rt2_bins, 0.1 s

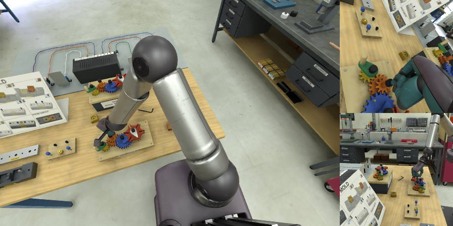R 394 395 105, 0 0 -100, 63 77 0, 0, tips 21 44 81, 17 48 125, 6 43 75, -10 40 66, -23 39 60. Base. Camera 10 144 836, 53 -9 -84, -17 -99 0

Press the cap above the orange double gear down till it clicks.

0 128 127 123 128 128 128 255 128 128 128 128 127 128 128 128 128 128 128 128 128 128 128 128 128 128
